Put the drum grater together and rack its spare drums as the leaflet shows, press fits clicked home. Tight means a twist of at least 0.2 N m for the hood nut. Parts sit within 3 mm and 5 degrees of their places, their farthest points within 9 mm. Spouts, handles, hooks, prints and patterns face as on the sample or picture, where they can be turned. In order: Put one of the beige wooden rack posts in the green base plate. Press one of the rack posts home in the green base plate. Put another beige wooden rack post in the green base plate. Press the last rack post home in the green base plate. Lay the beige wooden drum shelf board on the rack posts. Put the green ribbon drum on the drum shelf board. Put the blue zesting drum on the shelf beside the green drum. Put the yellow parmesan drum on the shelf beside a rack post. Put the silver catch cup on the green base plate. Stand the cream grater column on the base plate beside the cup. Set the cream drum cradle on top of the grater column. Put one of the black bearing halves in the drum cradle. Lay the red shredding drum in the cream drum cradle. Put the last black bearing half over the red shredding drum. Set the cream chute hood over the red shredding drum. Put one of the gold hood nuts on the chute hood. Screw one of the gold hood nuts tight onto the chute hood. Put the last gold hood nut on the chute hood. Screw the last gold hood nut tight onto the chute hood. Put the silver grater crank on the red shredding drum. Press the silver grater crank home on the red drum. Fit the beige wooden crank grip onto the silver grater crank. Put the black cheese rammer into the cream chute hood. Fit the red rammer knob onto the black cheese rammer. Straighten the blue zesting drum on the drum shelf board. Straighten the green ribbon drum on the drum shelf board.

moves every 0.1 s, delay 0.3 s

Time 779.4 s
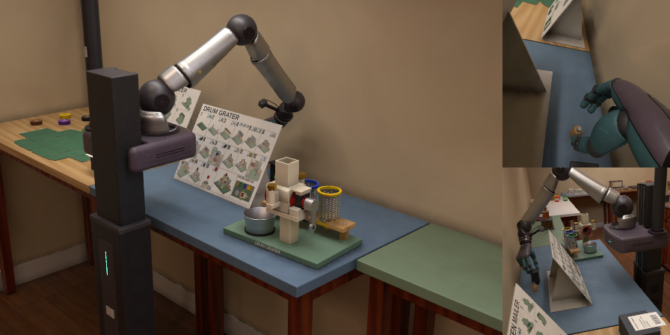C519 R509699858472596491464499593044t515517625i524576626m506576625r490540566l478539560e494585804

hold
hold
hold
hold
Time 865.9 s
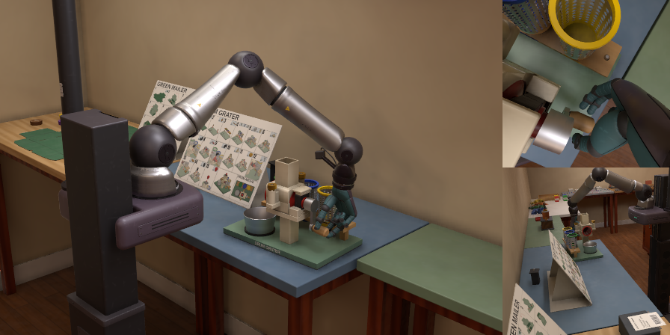C519 R550702685445577468556563553039t514520624i524574626m506573625r490541564l479539558e496593699

Rr500499501
Rt501499500m500501500r500499501
R501498500
R502496501
R505491503
R508487505
R511483506
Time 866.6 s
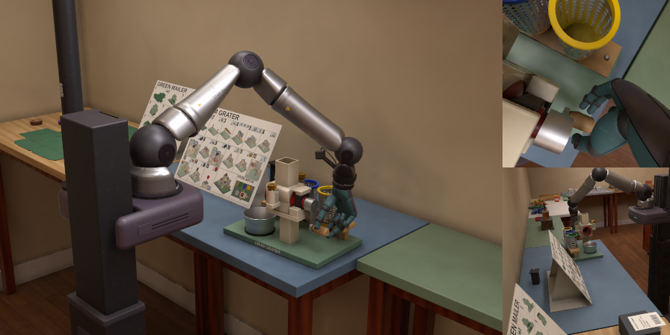C519 R550702686445577468556563553040t515519624i524574626m506574625r490540566l479539559e496593699

R511483506
R510485505
R506489503
R504493502
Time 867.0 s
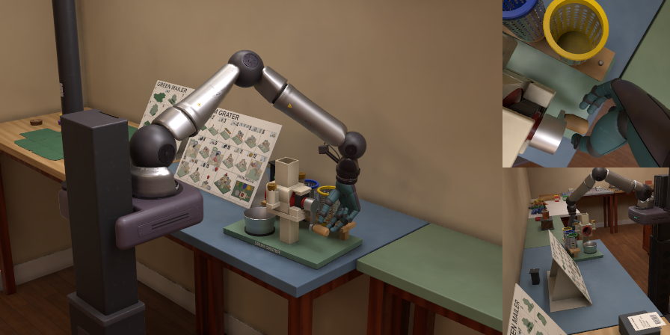C519 R554697688445577468556563553040t515519624i524574626m506574625r490540566l479539559e496592698

hold
R500499500
hold
R499500499
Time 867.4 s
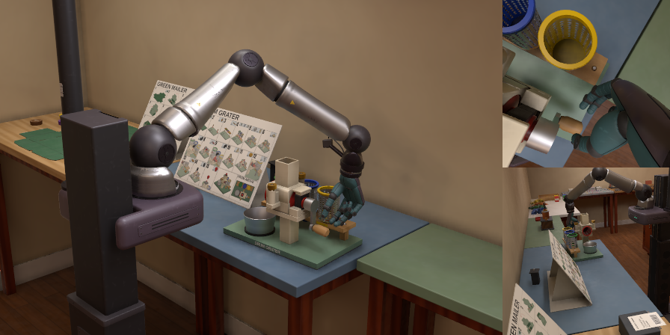C519 R555694689445577468556563553040t515519624i524574626m506574625r490540566l479539559e496592698

hold
Rt503502500i500504500
Rt526515499i501521499m500511502r500500502l500500501
Rt547535487i502541491m500538501r498507531l500498511
Rt548554470i502556478m499558491r494546554l494518539
Rt523563457i501547474m498557482r491591537l482560540
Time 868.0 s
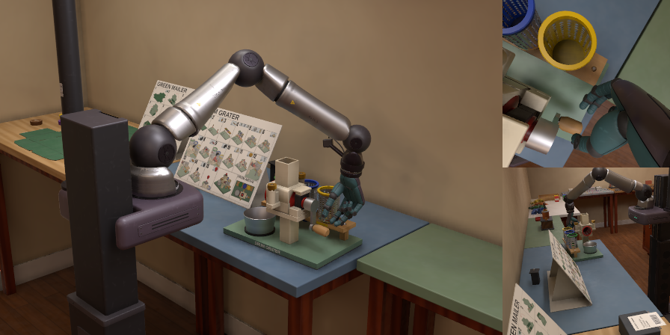C519 R555695689445577468556563553040t517520625i524576626m506575626r490540566l479539559e496592698

Rt493554461m498541477r490591505l478582512
Rt486532475i500511490r499561478l485562490
Rt493512489i499500500m500502498r502515490l495524487
Rt497497503i494480517m499479514r503496502l498505495
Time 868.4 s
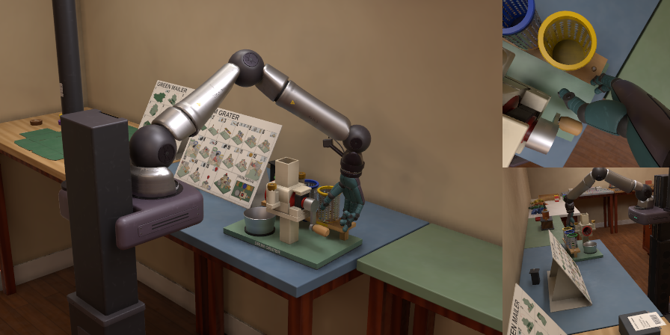C519 R555695689445577468556563553041t571582590i526637604m505639615r482605621l468575605e496592698

Rt495481512i491448529m499432518r503455518l501485509
Rt485466514i492421523m501404485r506415497l511444510
Rt473456504i497428508m502421458r507414461l519424483
Rt472461494i500455497m503462456r505450449l516441461
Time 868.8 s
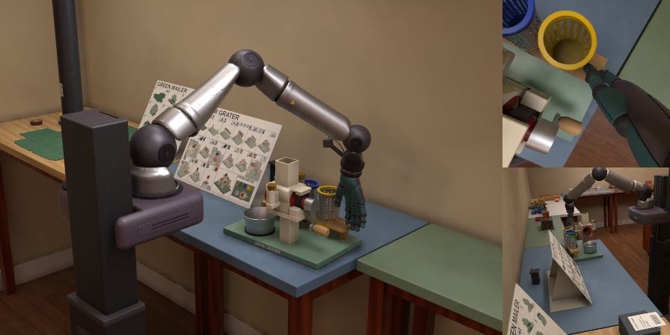C519 R555695689445577468556563553018t558600577i523631610m504636616r483633608l457618590e496592698

Rt479474495i501483497r502486466l511477464
Rt489487496
Ri500498500m500500495r500500495l501500494
R500500499501501500500l500500496
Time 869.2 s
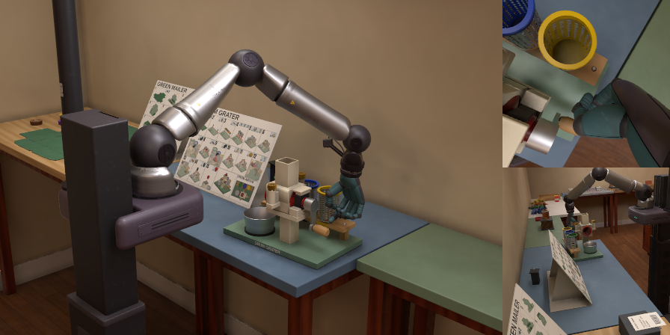C519 R555695689445577468556563553000t530553583i517551625m506544581r490541574l476539571e496592698

R500500497502502501500t498499499
R501500495503505502500i500499500m500500499r500500499
R501501492504508504500
R502502490506512506500
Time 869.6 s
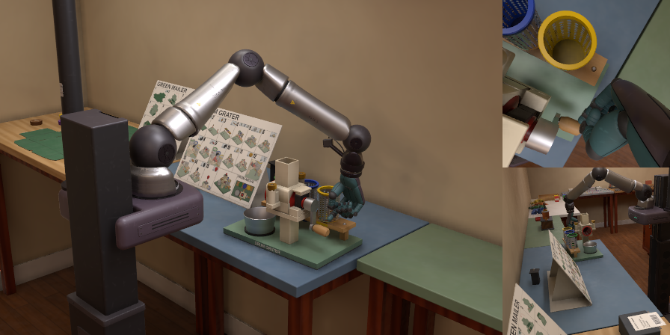C519 R555695689444577468557563553000t522545581i517549625m506543575r490541567l478538561e496592697

R503503488508515507500
R503502486509517508500
R503502485509518508500
R503501485509518508500e519507479
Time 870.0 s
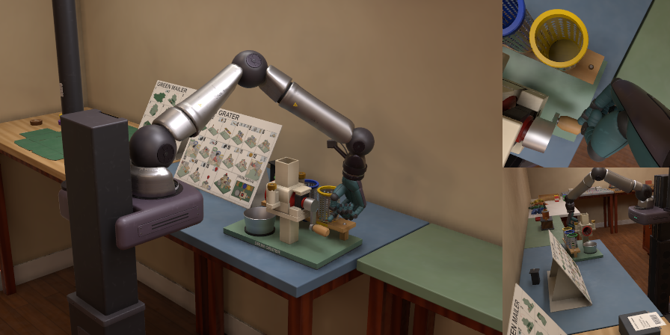C519 R556695687438575478559563551000t521544580i517547624m506543575r490541566l478538560e501592693

R503501485510519508500e519507478
R503501485510519508500e518507478
R503501485510519509500
R502501484510519509500
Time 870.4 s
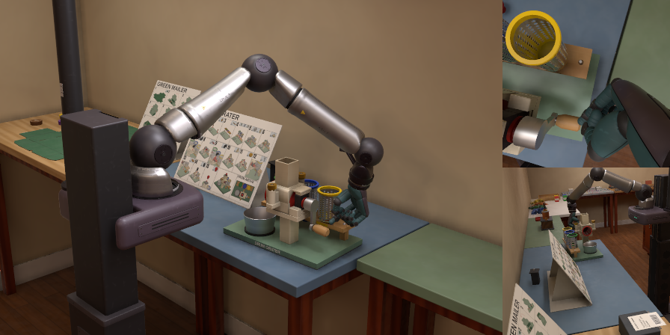C519 R557696683429571498563564545000t521544580i517547624m506543575r490541566l478538560e507594686

R502500484510519509500
R502500485510519509500
R502501485510519508500
R501503486509519508500
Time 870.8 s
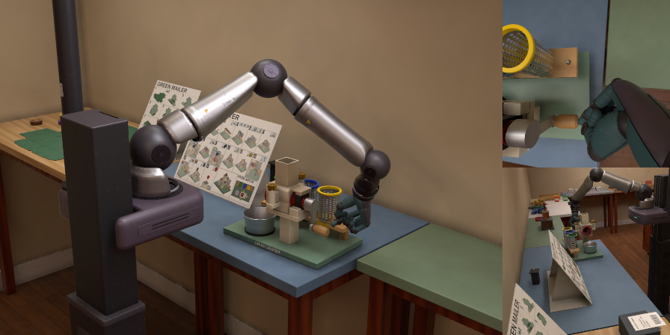C519 R558696679425562522565565539000t521544580i517547624m506543575r490541566l478538560e512596678

R500505488509519509500
R499507490510519509500
R499509493510519509500e511512482
R498511495510520509500
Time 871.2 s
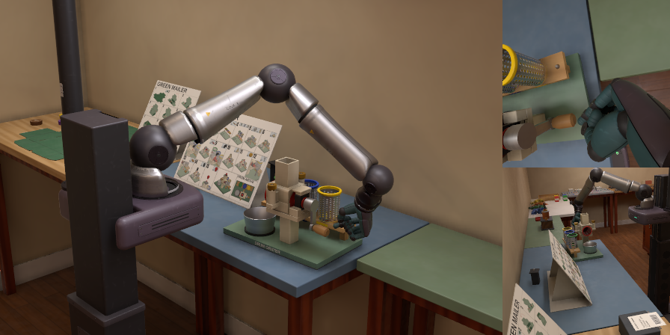C519 R559696676427551544567568532000t521544580i517547624m506543575r490541566l478538560e516597670

R498513497510520509500
R497513498510519508500
R496512498509518508500
R494511500508516507500
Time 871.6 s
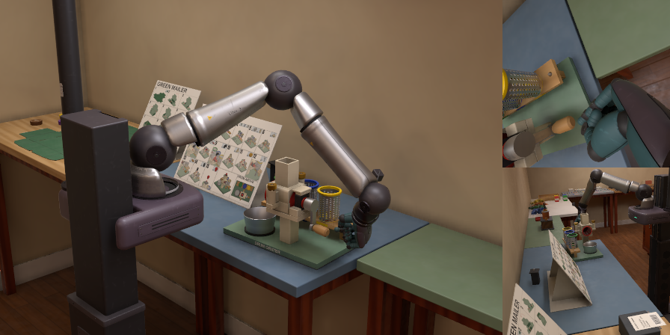C519 R559699674434538565565571525000t521544580i517547624m506543575r490541566l478538560e520601664

R492509503506513506500
R491506505505509504500
R492503505
R493501505
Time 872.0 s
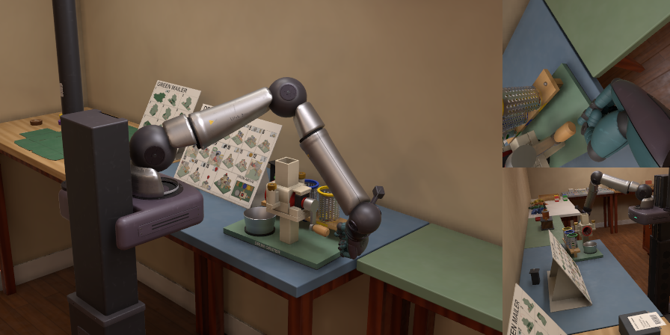C519 R558703675446525580563575520000t521544580i517547624m506543575r490541566l478538560e522603659

hold
hold
hold
hold
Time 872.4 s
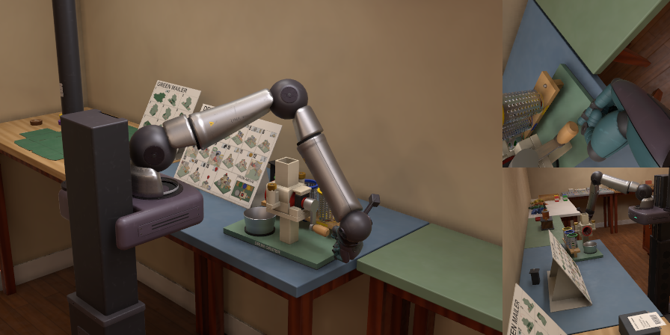C519 R556704676450521584562576518000t521544580i517547624m506543575r490541566l478538560e522603659

R498498502
R497497504
R495497506
R494497506
hold
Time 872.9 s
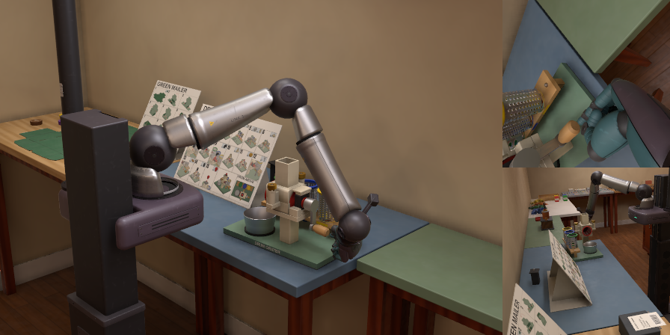C519 R556704677450521584562576518000t521544580i517547624m506543575r490541566l478538560e521603659

R497499502
hold
hold
hold
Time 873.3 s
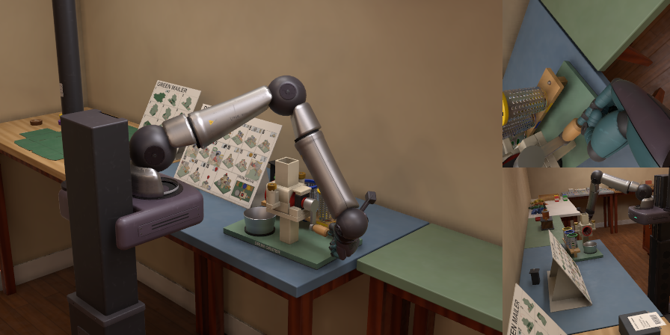C519 R555703679450521584562576518000t521544580i517547624m506543575r490541566l478538560e521601660

hold
R498499501
R496499503
R494499505
R492499506
R492499506
R491499506500500500500
R490500508
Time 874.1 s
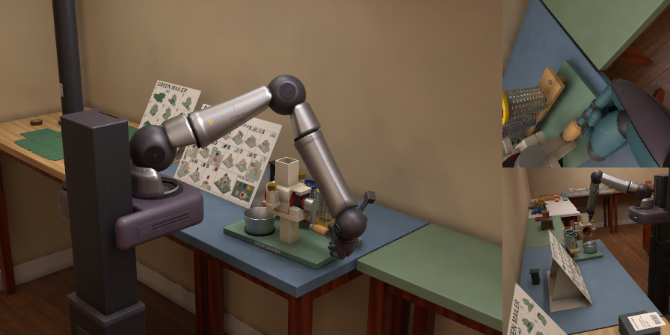C519 R554703680450521584562576518000t521544580i517547624m506543575r490541566l478538560e520601661

R490500509
R489500509
R489500510
R488500510i500501500
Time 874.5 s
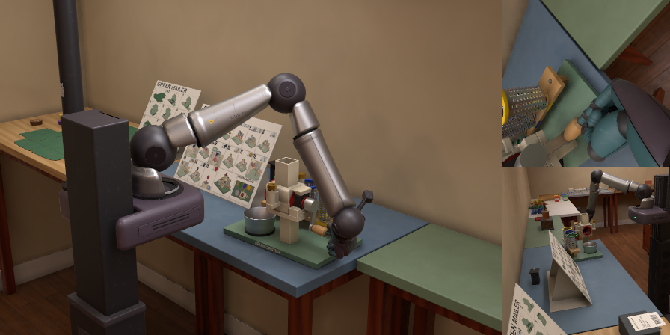C519 R553703680451522584563576517000t521544580i517549625m506543575r490541566l478538560e520600661

hold
R488500511i500502501
Ri500501500
hold
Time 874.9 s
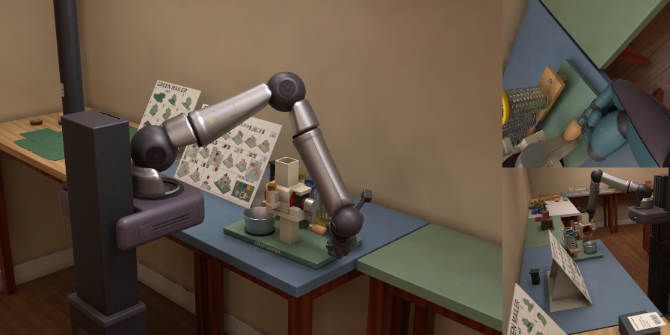C519 R553703680452522585563576516000t521544580i517548624m506543575r490541566l478538560e520599661

R488501512i499502501
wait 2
R500500499
R503500497i500501500
R507500494
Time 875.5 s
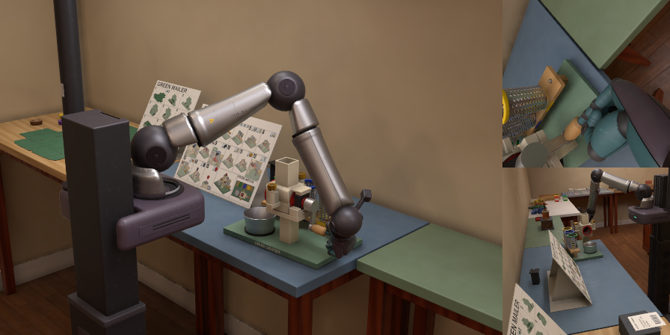C519 R553703680452522585564575516000t521544580i517549625m506543575r490541566l478538560e519599662

R511500491
R514500487
R514500486i500502501
R510499489
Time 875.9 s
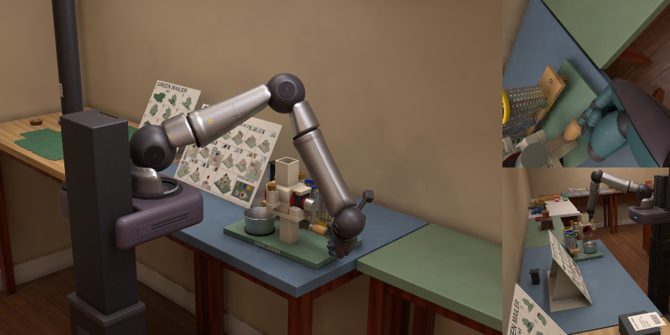C519 R554703679450521584562576518000t521544580i517547624m506543575r490541566l478538560e521601660

R507499493
R503499496i499500500
hold
hold
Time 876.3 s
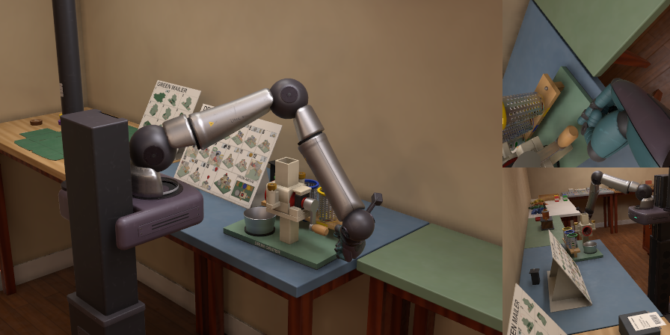C519 R559703675450521584562576518000t521544580i518548625m506543575r490541566l478538560e522603657

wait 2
Rt500500508i499509503m500500504
Rt498492529i500528505m499505522
Rt496467542i502542503m499523541
Rt495449534i505546498m500555544l501501499
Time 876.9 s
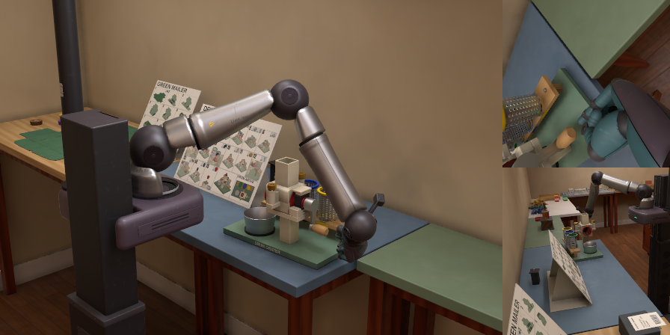C519 R559703675450521584562576518000t521544581i517548625m506543575r490541566l478538560e522603656

Rt497454515m501552527
Rt498472500i503518496m501539508
Rt499489498i503508498m501517500
hold
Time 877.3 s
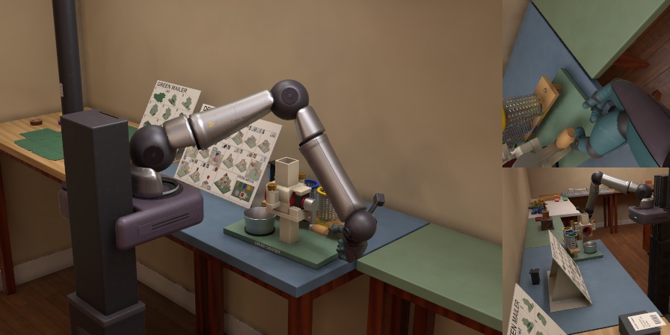C519 R559703675450521584562576518065t516506625i520594628m505579623r490541566l478539560e522603656

hold
R499499501501499501500t500506502i501494501m500494500
R498499502502497502500t500515502i500488501m500488500
R496500504503494504500t500515501i500490500m500489500
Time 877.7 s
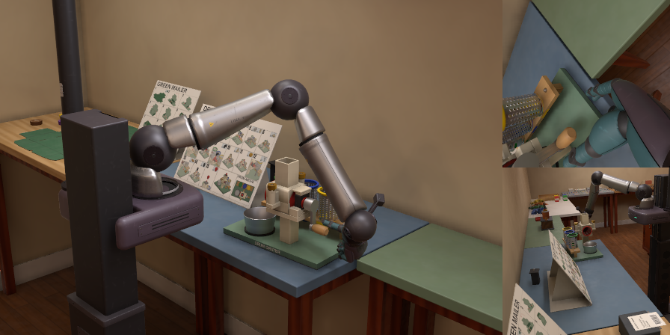C519 R559703675450521584562576518096t515488623i523604625m506606626r490540566l478539559e522603656

R495501506505491505500m500489500
R494501507506488507500t500507499i500494499m500488500e506522500
R494501508507487507500t500511500i500490500m500488500
R493501508506486508500t500512500i500489500m500488500
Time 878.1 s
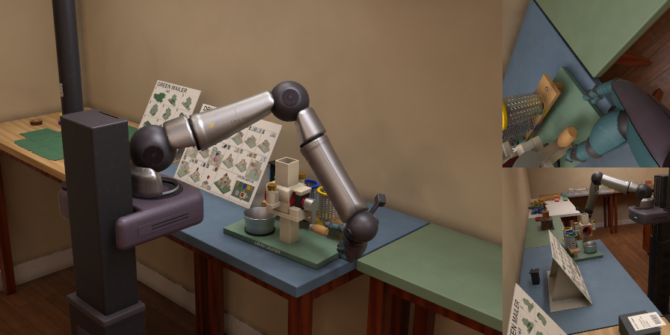C519 R559703675446518582560577522075t515503625i523592626m506595626r490540566l478539559e523606656

R492501509506487508500t500511500i500489500m500489500
R492500509506489506500t500508500i500490500m500495500
R492500508505492505500t500502500i500495500m500496500
R492500507t500502500i500497500
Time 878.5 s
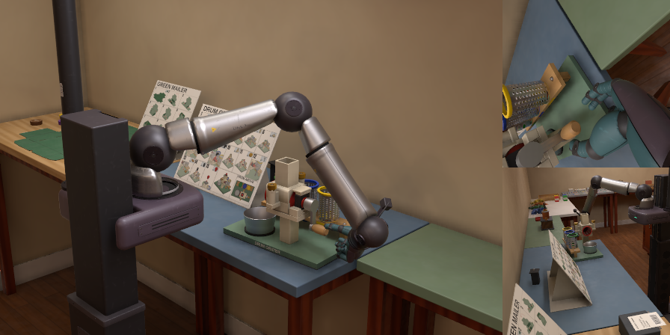C519 R557703678434507575549580536051t515514625i523581626m506580626r490540566l478539559e525613655

R492500507t500503499i500497499m500496499r500500499
R492499507t500500499i500499500m500499500r500499500
R492499507t500501500
R492499506t500499500
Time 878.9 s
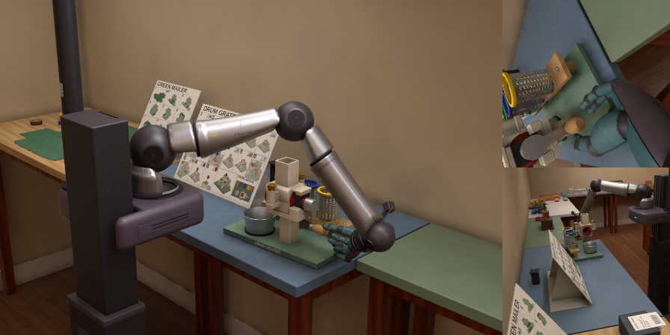C519 R554703680427500569541580544040t515519625i523574626m506574626r490540566l478539559e526617656

R493499506
R494499504r500501500
R495499503
hold
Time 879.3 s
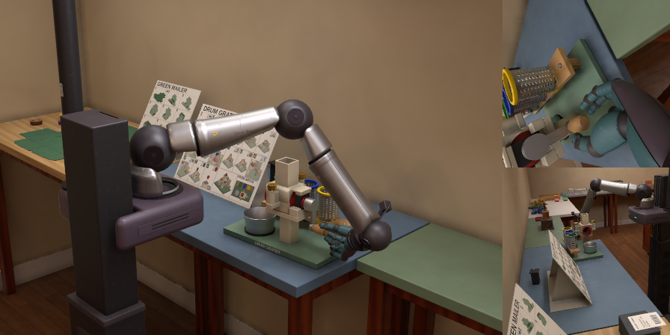C519 R552703682427499569541580544038t515520624i523573626m506573626r490540566l478539559e525615657

hold
hold
hold
Rt500504501i500494500m500494500
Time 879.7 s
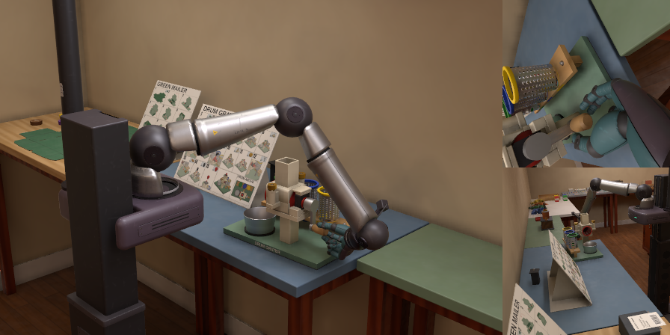C519 R551703683427499569541580544038t515520624i523573626m506573626r490540566l479539559e525614658

hold
Rt500504500i500494500m500494500
Rt500506500i500494500m500494500
Rt500506500i500494500m500494500
Rt500505500i500494500m500494500
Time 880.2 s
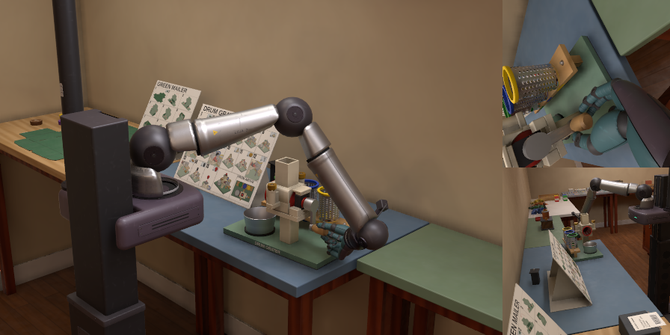C519 R551703683427499569541580544029t515524625i523568626m506568626r490540566l479539559e525614658

Rt500500499i500493499m500499499
Rt500505499i500497499m500497499
Rt501511497i500497498m500496497r500500498l500500499
Rt501515497i499497499m500494498r500500497l501500497
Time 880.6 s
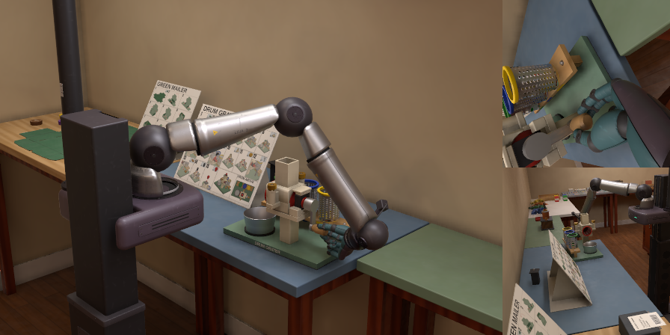C519 R551703683427499569541580544021t515526625i524562626m506563626r490540566l479539559e525615658

Rt501511497m500495498
Ri499496499r500500497
Ri499495498r500500497l501500498
Rl500500498
Rm500494498r500500497l500500498
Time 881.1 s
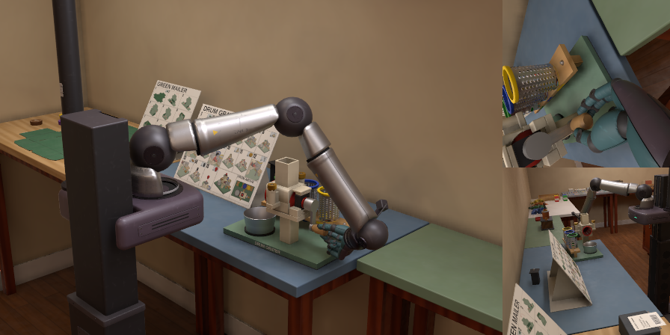C519 R551703683427499569541580544019t515529624i524562626m506563626r490540563l479539557e525614658

Rt501511498l500500498
Rr500501497l500501498
Rt501512497l500501498
Ri499495499r500501498
R500500499l500501499
